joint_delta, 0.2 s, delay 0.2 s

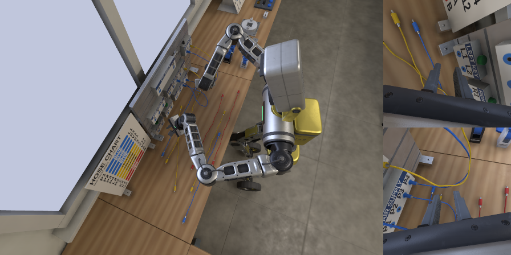R joints 113 38 -120 113 -97 106 -32, 410 -282 184, 6 -66 -75, -98 -17 7, 27. L joints 82 20 -88 89 -131 77 -62, 577 47 133, 58 1 -82, 58 -71 40, 27. Torso joints 362. Base. Camera 329 456 1155, 11 -39 -91, -99 -14 -6

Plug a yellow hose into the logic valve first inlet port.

R501438488510574482643500 L503499459421511595503500 T501 B500500500
